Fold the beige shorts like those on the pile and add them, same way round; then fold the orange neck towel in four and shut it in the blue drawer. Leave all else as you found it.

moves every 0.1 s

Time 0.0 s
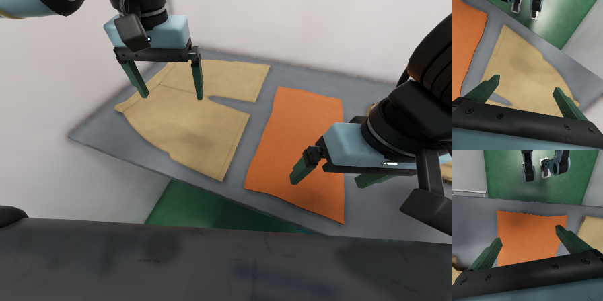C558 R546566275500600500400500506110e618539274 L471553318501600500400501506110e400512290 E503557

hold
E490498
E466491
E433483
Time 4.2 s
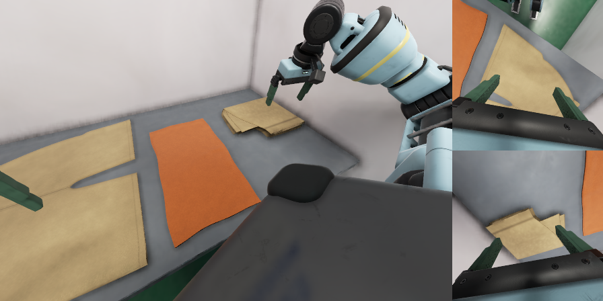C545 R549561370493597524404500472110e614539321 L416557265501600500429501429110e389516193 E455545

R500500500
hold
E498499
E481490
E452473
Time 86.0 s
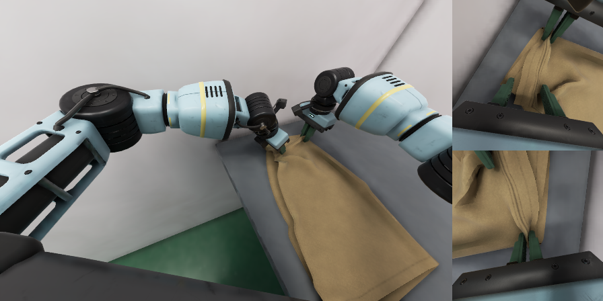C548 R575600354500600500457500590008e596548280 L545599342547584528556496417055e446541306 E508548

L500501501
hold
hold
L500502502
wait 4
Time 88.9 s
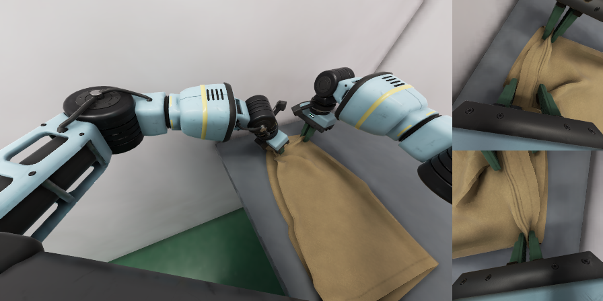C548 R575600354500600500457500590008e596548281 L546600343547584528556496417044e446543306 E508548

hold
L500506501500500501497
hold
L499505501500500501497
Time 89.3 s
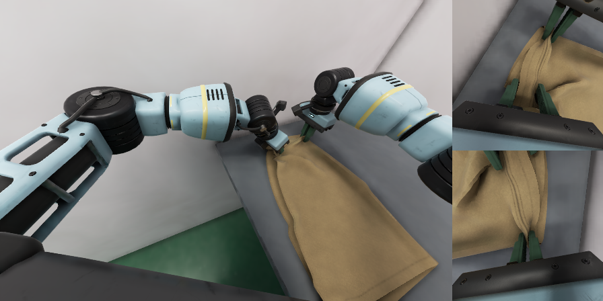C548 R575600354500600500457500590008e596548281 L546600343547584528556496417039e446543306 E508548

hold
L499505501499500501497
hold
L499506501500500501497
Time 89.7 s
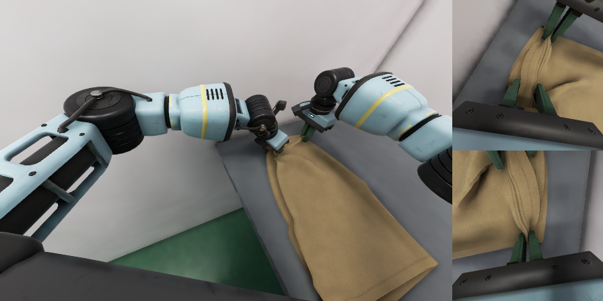C548 R575600354500600500457500590008e596548281 L546600343547584527555495417034e446543306 E508548

hold
L499505501500499501497
hold
L499506501500500501497
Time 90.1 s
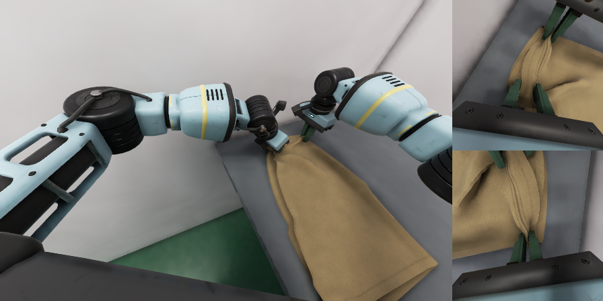C548 R575600354500600500457500590008e596548281 L546600343547584528556496417029e446543306 E508548

hold
L499505501500500501497
hold
L499506502499500501497
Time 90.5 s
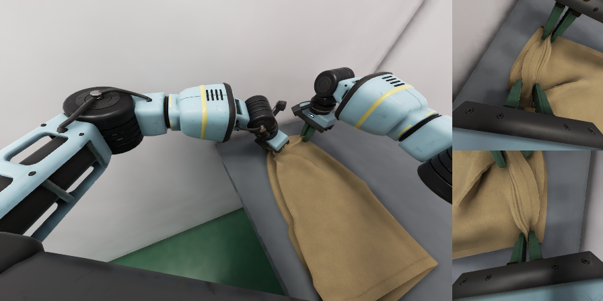C548 R575600354500600500457500590008e596548281 L546600342548583528556496417025e446543306 E508548

hold
L499505501500500502497
hold
L499506501500500501497
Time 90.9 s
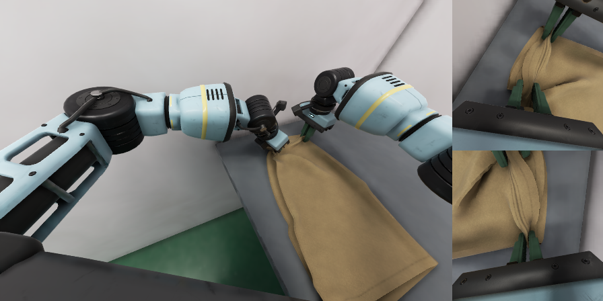C548 R575600354500600500457500590008e596548281 L546600342547584527555496417021e446543306 E508548

hold
L499505502500500501497
hold
L499506502
L499506501
hold
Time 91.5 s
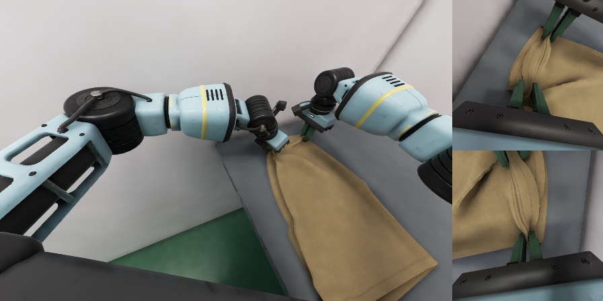C548 R575600354500600500457500590008e596548281 L546600342548583527555495417017e446543306 E508548

L499505501
hold
L500506500500499501497
L500506500500499501508
L500505500500500502508
hold
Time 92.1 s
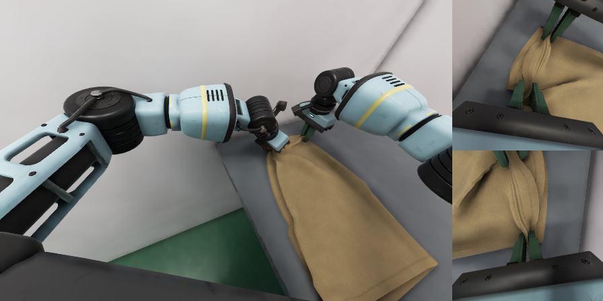C548 R575600354500600500457500590008e596548281 L546600342547583528556496417016e446543306 E508548

L500506500499500501500
hold
L500505499
hold
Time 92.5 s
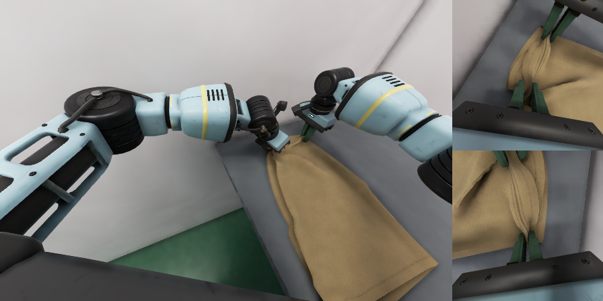C548 R575600354500600500457500590008e596548281 L546600342547584528556496417015e447543306 E508548

hold
L501506499
hold
L501505499
hold
L501505498
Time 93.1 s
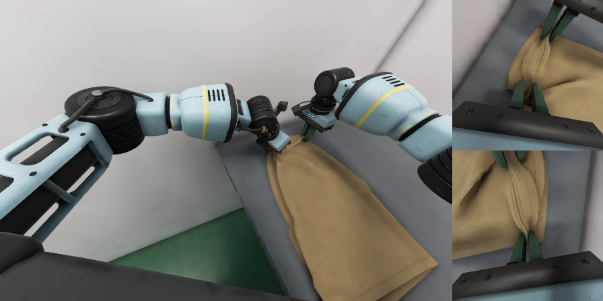C548 R575600354500600500457500590008e596548280 L546600342547584528556496417015e447543306 E508548

hold
hold
L501506499
L501505498
hold
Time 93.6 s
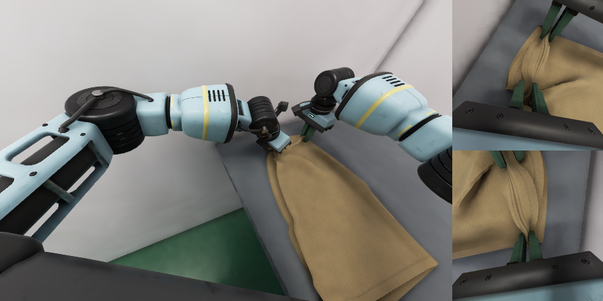C548 R575600354500600500457500590008e596548280 L547600341547584528556496417015e447543306 E508548

hold
L501506499
hold
L501505498499500501508
hold
L501505498
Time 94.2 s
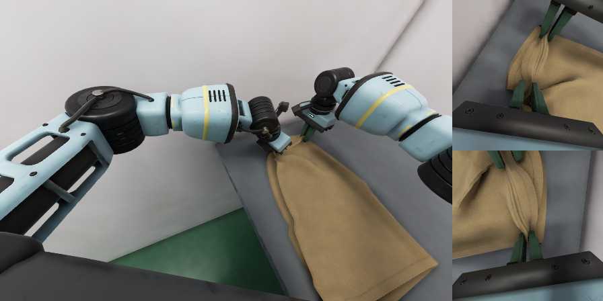C548 R575600354500600500457500590008e596548280 L547600341547584528556496417015e447543306 E508548

L501505498
hold
L502506498
hold
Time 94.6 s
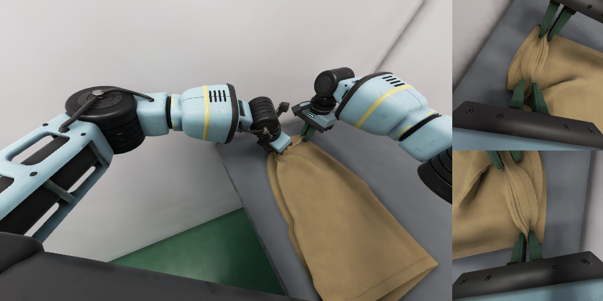C548 R575600354500600500457500590008e596548280 L547600340547584528556496417015e447543306 E508548

L501505498
hold
L501505499
hold
L501505498
hold
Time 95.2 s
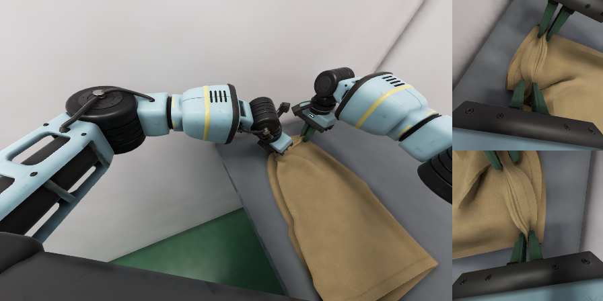C548 R575600354500600500457500590008e596548280 L547600340547584528556496417015e448542306 E508548

hold
L501505499500500500490
hold
L500505500499501501494
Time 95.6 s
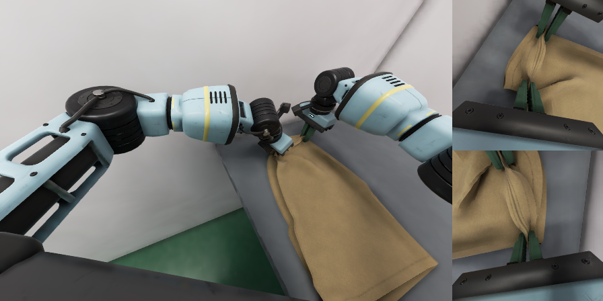C548 R575600354500600500457500590008e596548281 L548600339548583528556496417005e447542306 E508548

L499506501
hold
hold
L499506501500499501490
hold
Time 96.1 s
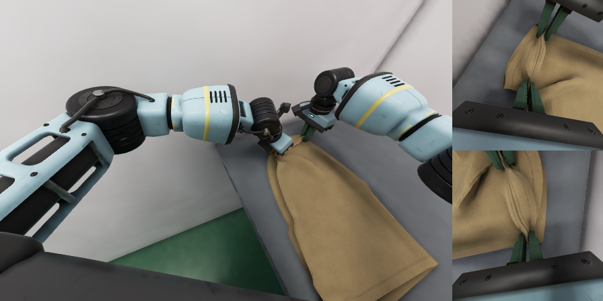C548 R575600354500600500457500590008e596548281 L548600339548584528556496417005e447543306 E508548

hold
hold
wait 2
L499500501
L499495501
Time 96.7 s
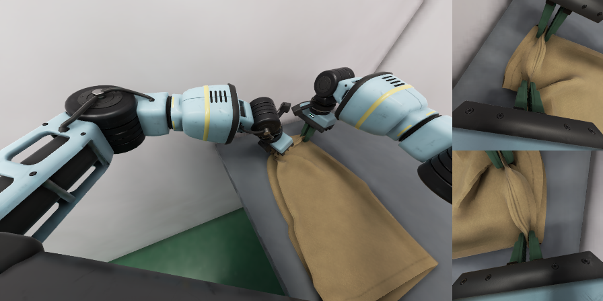C548 R575600354500600500457500590008e596548280 L547599339547584528556496417005e447542306 E508548

L500491501
L501489501
L501492501
L500497501
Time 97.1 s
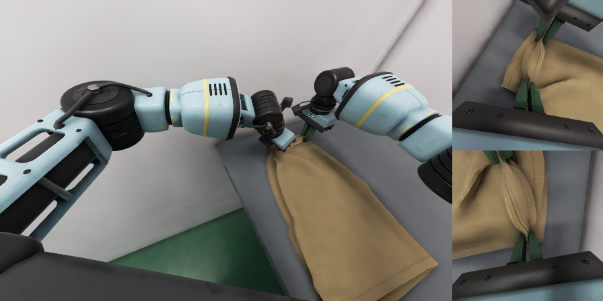C548 R575600354500600500457500590008e596548280 L548596339546584528556496417005e448540306 E508548

hold
hold
L501498500500501499540
L501496501500500499540
L499496505499499499540
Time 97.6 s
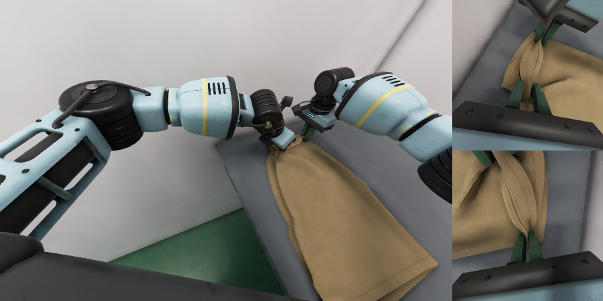C548 R575600354500600500457500590008e596548280 L548595339547584528556496417028e447540306 E508548

L498498511498498499538
L496500514498498499500
L497501513498498499500
L498504508
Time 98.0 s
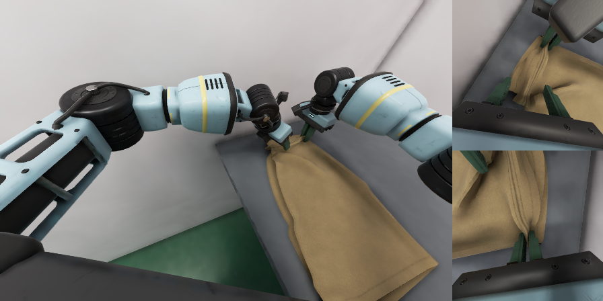C548 R575600354500600500457500590008e596548280 L546594344548584527558493419066e447541306 E508548

L500509503
L500512501
L500512500
hold
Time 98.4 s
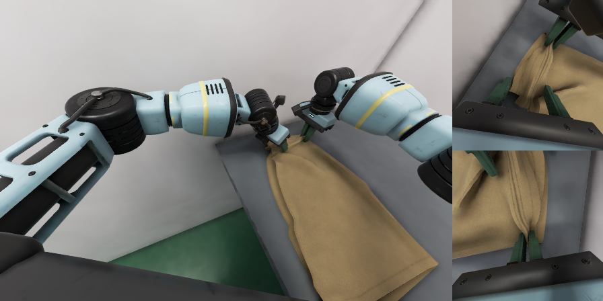C548 R575600354500600500457500590008e596548280 L546598345548584527558492419066e447543306 E508548

L501503501
hold
hold
hold
L500502501
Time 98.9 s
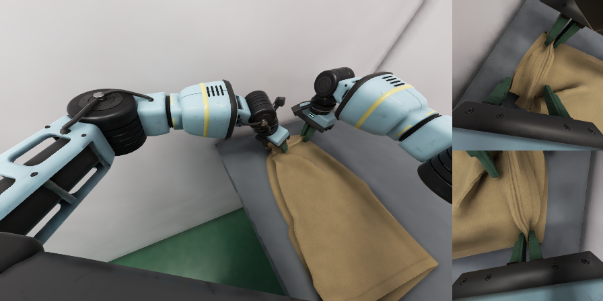C548 R575600354500600500457500590008e596548280 L546599345548584527558492419066e447544306 E508548

L500503501
L500504500
L500504500
L500505501
